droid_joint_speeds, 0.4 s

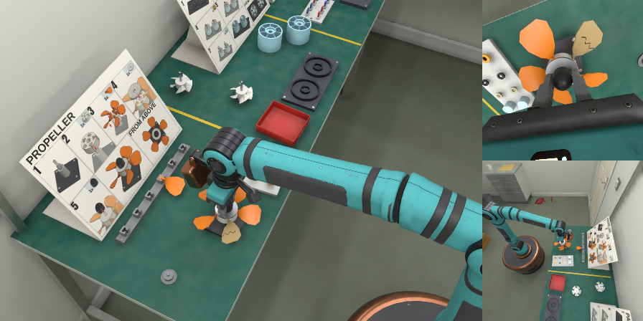R joints 0 5 101 1 73 0, 700 0 897, 1 1 -100, 0 100 1, 31. Camera 395 512 1920, 27 -52 -81, -87 -49 2

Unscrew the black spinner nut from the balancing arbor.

[0.00, 0.01, -0.01, 0.01, 0.02, -0.58, 0.76]
